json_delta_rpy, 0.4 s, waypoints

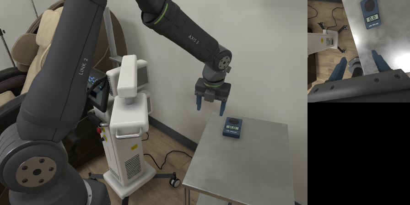R 397 -431 877, 21 0 -98, -38 -92 -8, 73. Camera -299 -303 1323, 86 10 -50, 7 -99 -8

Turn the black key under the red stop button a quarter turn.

{"arm": {"position": {"x": -69.8, "y": 123.0, "z": 71.6}, "rotation": {"roll": 6.5, "pitch": 5.2, "yaw": -2.4}, "grip": 0.24}}
